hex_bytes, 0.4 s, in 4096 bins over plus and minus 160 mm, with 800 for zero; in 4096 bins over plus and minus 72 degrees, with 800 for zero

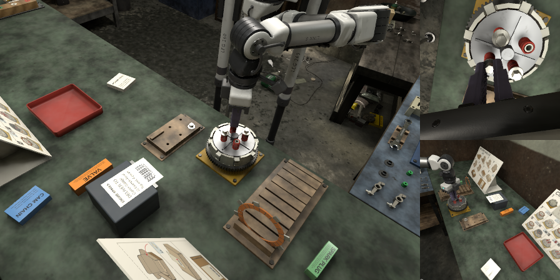R 99 491 517, 0 100 0, -12 0 -99, 11. Base. Camera 610, 5 74 67, 100 -7 0

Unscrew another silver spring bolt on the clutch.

7F87F77FD80180070AC40800800800
